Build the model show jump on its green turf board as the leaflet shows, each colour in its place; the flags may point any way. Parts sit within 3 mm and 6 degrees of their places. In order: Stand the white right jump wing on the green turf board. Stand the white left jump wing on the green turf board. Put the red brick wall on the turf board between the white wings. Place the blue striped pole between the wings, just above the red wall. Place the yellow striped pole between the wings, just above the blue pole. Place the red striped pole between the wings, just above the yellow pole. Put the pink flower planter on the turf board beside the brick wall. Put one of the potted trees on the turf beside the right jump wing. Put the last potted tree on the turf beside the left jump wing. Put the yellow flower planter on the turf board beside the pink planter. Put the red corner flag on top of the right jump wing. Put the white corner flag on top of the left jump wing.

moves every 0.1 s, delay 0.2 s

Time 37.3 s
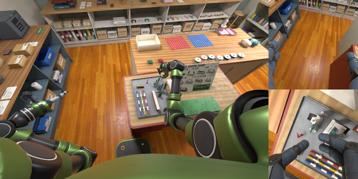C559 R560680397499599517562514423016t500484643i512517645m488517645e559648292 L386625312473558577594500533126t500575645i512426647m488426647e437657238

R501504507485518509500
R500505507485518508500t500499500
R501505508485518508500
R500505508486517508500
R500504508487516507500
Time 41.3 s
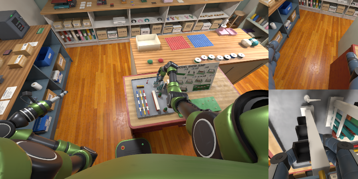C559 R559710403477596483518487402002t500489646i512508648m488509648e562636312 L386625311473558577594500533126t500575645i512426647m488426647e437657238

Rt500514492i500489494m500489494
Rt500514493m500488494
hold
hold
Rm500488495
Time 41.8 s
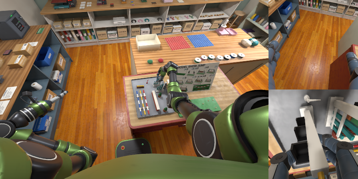C559 R559710403477596483518487402000t500491645i512507646m488508647e562636312 L386625311473558577594500533126t500575645i512426647m488426647e437657238

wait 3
R500495499
R500492498
R500487498
R500483498
R500478499
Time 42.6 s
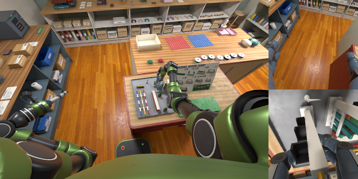C559 R559709403477596483518488402000t500491645i512507646m488508647e562636311 L386625311473558577594500533126t500575645i512426647m488426647e437657238

R500477499
R500482499
hold
hold
hold
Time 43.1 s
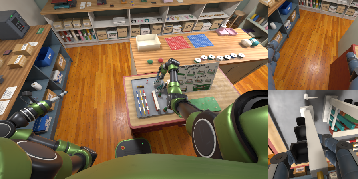C559 R559701403477596484518488402000t500491645i512507646m488508647e562637310 L386625311473558577594500533126t500575645i512426647m488426647e437657238

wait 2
R500487498503496500500
R500474498506492500500
R501458499510487499500
R502449500512484498500
R503444501514482497500
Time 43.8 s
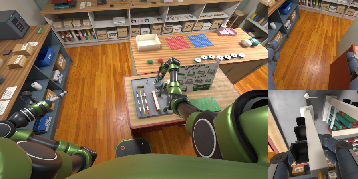C559 R559697403478596486523491403000t500491645i512507646m488508647e562639308 L386625311473558577594500533126t500575645i512426647m488426647e437657238

R505442502515480496500
R507442504515480495500
R509444506514479494500
R511445508513479493500
R513447509513479493500
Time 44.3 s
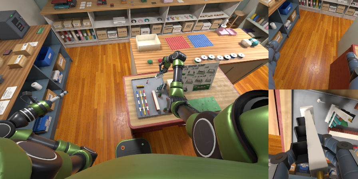C559 R561674405485599501547508412000t500491645i512507646m488508647e563640306 L386625311473558577594500533126t500575645i512426647m488426647e437657238

R517448511512480492500
R520451512512480490500
R523453515511480489500
R526456516511480488500
R530460518509480487500
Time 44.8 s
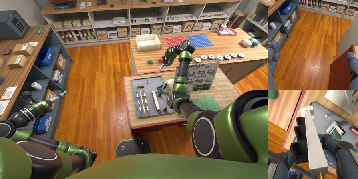C559 R567654410494599516572515432000t500491645i512507646m488508647e567635312 L386625311473558577594500533126t500575645i512426647m488426647e437657238

R534464518509480486500
R537469519507481485500
R541473518507481484500
R544478517505481483500
R546482515504481483500
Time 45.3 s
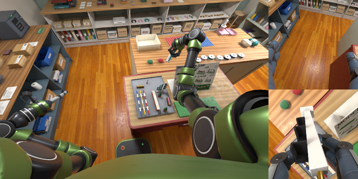C559 R579640417505596527588508454000t500491645i512507646m488508647e571627320 L386625311473558577594500533126t500575645i512426647m488426647e437657238

R548487512503482482500
R549490510502482482500
R551494507501482481500
R552497504499482481500
R553500500498483481500
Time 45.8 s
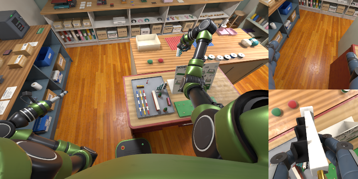C559 R600633425521591536597485481000t500491645i512507646m488508647e580614327 L386625311473558577594500533126t500575645i512426647m488426647e437657238

R550501497497484482500i500489495m500487494
R536500497498489487500
R519500497
hold
hold
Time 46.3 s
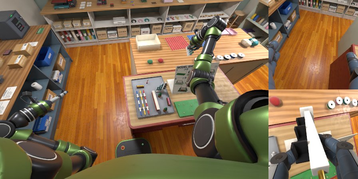C559 R619633425532586540593464502000t500491645i512507646m488508646e585608328 L386625311473558577594500533126t500575645i512426647m488426647e437657238

hold
hold
hold
R517501495498494494500
R534503492495489488500
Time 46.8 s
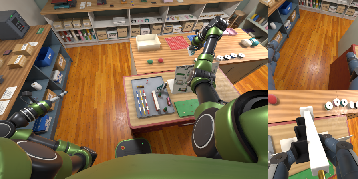C559 R621633425534585540592462503000t500491645i512507646m488508646e586608329 L386625311473558577594500533126t500575645i512426647m488426647e437657238

R549505488493485484500
R553505485491483483500
R553505481490483484500
R553505478489483484500
R551504475488483485500
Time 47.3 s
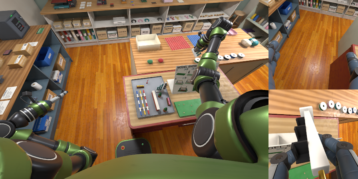C559 R633635423540582540584450519000t500491645i512507646m488508646e590604329 L386625311473558577594500533126t500575645i512426647m488426647e437657238

R551504472487483485500
R550502469486483486500
R550501466486483487500
R548500463487483487500
R546499460487482487500
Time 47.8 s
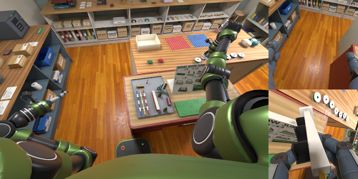C559 R657637412548579537562439549000t500491645i512507646m488508646e598599327 L386625311473558577594500533126t500575645i512426647m488426647e437657238

R543500459487481488500
R541501457486481490500
R538502456485481493500
R535504455483482495500
R532508454482482498500
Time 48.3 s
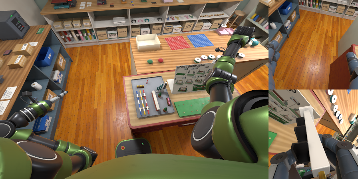C559 R676638397551578536536442574000t500491645i512507646m488508646e604603321 L386625311473558577594500533126t500575645i512426647m488426647e436657238

R528512453481483500500
R524517454481484504500
R519521454481485506500
R513527455483484508500
R508533456484483508500
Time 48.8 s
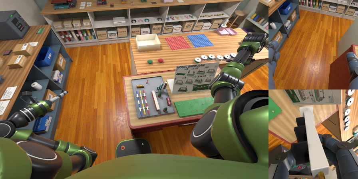C559 R688642381545585529516461591000t500491645i512507646m488508646e609603317 L386625311473558577594500533126t500575645i512426647m488426647e436657238

R502538459487482508500t500512495
R498538463489482507500
R494535470491484506500
R494529477493487505500
R494518486
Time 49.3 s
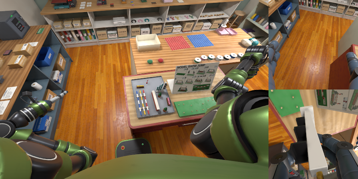C559 R691656364529594519496482598000t500490645i512507646m488508646e612607311 L386625311473558577594500533126t500575645i512426647m488426647e436657238

hold
R498501497
hold
hold
hold
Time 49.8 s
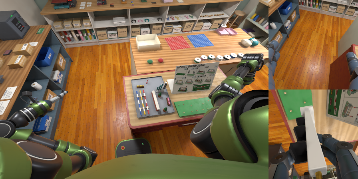C559 R690664358523596516485488598000t500490645i512507646m488508646e611612308 L386625312473558577594500533126t500575645i512426647m488426647e436657238

hold
R498498499
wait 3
R499499498
R499502498e500503500 L499503498e500504500
R499508498e500509500 L499510498e500510500
R499517498e500518500 L499518498e500518500
R499525499e500524500 L499526499e502524499
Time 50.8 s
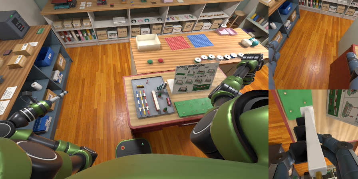C559 R690664358523596516485488598000t500490645i512507646m488508646e611613308 L386625311473558577594500533126t500575645i512426647m488426647e436657238

R499532499e500527500 L499532499e505527498
R499531499e500527501 L499532499e504528498
R499530499e500527500 L499532498e504528498
R499527498e500527500 L499529498e501528500
R498526498e500527500 L498528498e500528500
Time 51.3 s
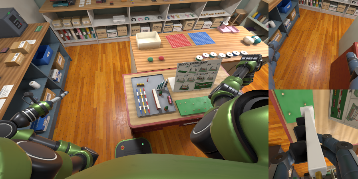C559 R690666358523596516485488598000t500490645i512507646m488508646e611612307 L386626312473558577594500533126t500575645i512426647m488426647e438656238

R498525498e500527500 L498527498e499527500
R499525499e500526501 L499527499e499527500
R499525499e500526501 L499526499e499528501
R499526499e501527501 L499527499e499528500
R499526499e500527500 L499527498e499528501
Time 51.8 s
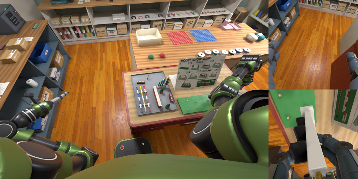C559 R690666358523596516485488598000t500490645i512507646m488508646e611612308 L386627311473558577594500533126t500575645i512426647m488426647e438656237

R499526499e500527500 L499527498e499528501
R499522499e500527500 L499524498e496528502
R499516498e500523501 L499517499e493524503
L499510499
hold
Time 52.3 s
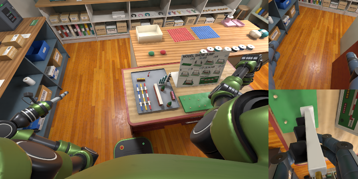C559 R690665358523596516485488598000t500490645i512507646m488508646e611611308 L386626311473558577594500533126t500575645i512426647m488426647e438656238

hold
hold
R500506499499500500500
R502511500
R501513500 L499500499
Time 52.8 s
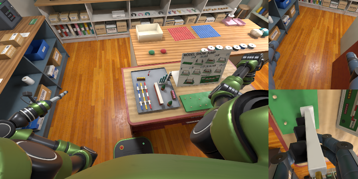C559 R690664358523596516485488598000t500490645i512507646m488508646e611613308 L386625311473558577594500533126t500575645i512426647m488426647e436657238

R501511500499500500500
R500507499
R499506499
R499506499
R499507499
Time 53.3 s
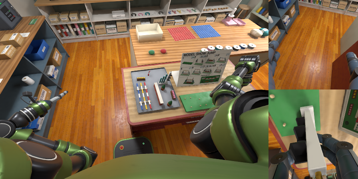C559 R690669358523596514485489598000t500490645i512507646m488508646e612610309 L386625311473558577594500533126t500575645i512426647m488426647e436657238

R499507499
R499506498
R499504498
hold
hold
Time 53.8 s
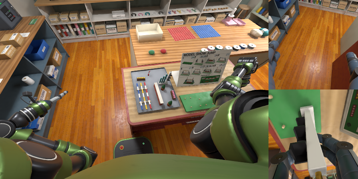C559 R690672358523596514485489598000t500490645i512507646m488508646e612610309 L386625312473558577594500533126t500575645i512426647m488426647e436657238

R500501499
hold
hold
hold
Rt500506497i500495498m500493497
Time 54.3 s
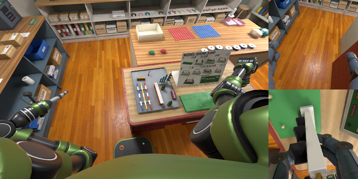C559 R691672359523596514485489598000t500490645i512507646m488508646e612609309 L386625312473558577594500533126t500575645i512426647m488426647e437657238

Rt500499500i500499500m500499500
Rt500498500i500502500m500502500
Rt500498500i500503500m500503500
Rt500497500i500504500m500504500
Rt500492500i500509500m500509500
Rt500488500i500512500m500511500
Rt500491500
Rm500506500
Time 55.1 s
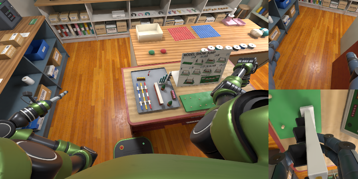C559 R691673358523596514485489598009t500486645i512511646m488512647e612609309 L386625312473558577594500533126t500575645i512426647m488426647e436657238

hold
hold
Ri500501500
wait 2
R498494498
R498488498
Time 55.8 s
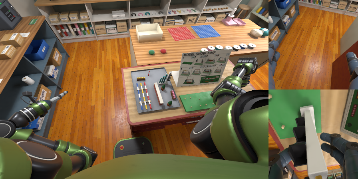C559 R691673358523596514485489598028t500477645i512522646m488522647e612609309 L386625312473558577594500533126t500575645i512426647m488426647e436657238

R499479499
R499469499
R499456499
R499445499501500499500
R499442499503501497500
